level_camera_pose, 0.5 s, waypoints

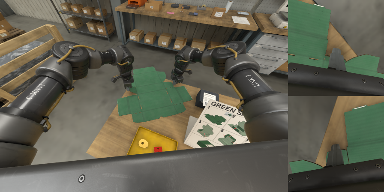R 250 626 564, 2 100 8, 24 7 -97, 0. L -119 588 474, -3 100 -1, -25 0 97, 0. Base. Head -5 55. Camera 639, 0 82 57, 100 0 0
R563657391502600508524507403000 L470647369497600499475500597000 B500500500 E500500

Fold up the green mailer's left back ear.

R562657391500600507524507403000 L482640371498599510476490596000
